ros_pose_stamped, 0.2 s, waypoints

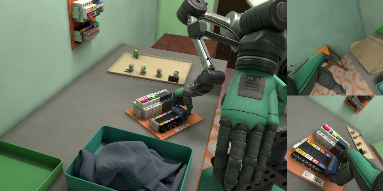R 396 15 29, 0 -1 -100, 57 -82 1, 28, tips 14 16 124, 14 73 125, 7 45 62, -10 43 56, -22 42 51. L 467 577 327, 0 1 -100, -42 -91 -1, 96, tips 15 12 123, 21 -106 124, 4 -106 125, -13 -107 122, -28 -104 102. Base. Camera 641 903 628, -9 -86 -50, -100 8 4
right_pose: {position: {x: 0.3957, y: 0.0152, z: 0.0294}, orientation: {x: 0.955, y: 0.297, z: -0.001, w: 0.003}}
right_gripper: {position: 0.0278}
right_thumb: {thumb_x: 0.0140, thumb_y: 0.0163, thumb_z: 0.1242}
right_index: {index_x: 0.0140, index_y: 0.0732, index_z: 0.1250}
right_middle: {middle_x: 0.0068, middle_y: 0.0450, middle_z: 0.0624}
right_ring: {ring_x: -0.0101, ring_y: 0.0426, ring_z: 0.0555}
right_little: {little_x: -0.0217, little_y: 0.0418, little_z: 0.0510}
left_pose: {position: {x: 0.4674, y: 0.5767, z: 0.3273}, orientation: {x: -0.977, y: 0.215, z: 0.002, w: 0.004}}
left_gripper: {position: 0.0960}
left_thumb: {thumb_x: 0.0151, thumb_y: 0.0120, thumb_z: 0.1231}
left_index: {index_x: 0.0211, index_y: -0.1057, index_z: 0.1242}
left_middle: {middle_x: 0.0040, middle_y: -0.1062, middle_z: 0.1253}
left_ring: {ring_x: -0.0125, ring_y: -0.1069, ring_z: 0.1216}
left_little: {little_x: -0.0281, little_y: -0.1044, little_z: 0.1022}
base: {forward: 0.0000, left: 0.0000, turn_left: 0.000}

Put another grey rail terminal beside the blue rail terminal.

right_pose: {position: {x: 0.3947, y: 0.0144, z: 0.0221}, orientation: {x: 0.954, y: 0.299, z: -0.007, w: -0.003}}
right_gripper: {position: 0.0135}
right_thumb: {thumb_x: 0.0160, thumb_y: 0.0323, thumb_z: 0.1222}
right_index: {index_x: 0.0170, index_y: 0.0572, index_z: 0.1220}
right_middle: {middle_x: 0.0067, middle_y: 0.0448, middle_z: 0.0631}
right_ring: {ring_x: -0.0101, ring_y: 0.0436, ring_z: 0.0555}
right_little: {little_x: -0.0212, little_y: 0.0417, little_z: 0.0510}
left_pose: {position: {x: 0.4708, y: 0.5773, z: 0.3262}, orientation: {x: -0.977, y: 0.215, z: 0.004, w: 0.004}}
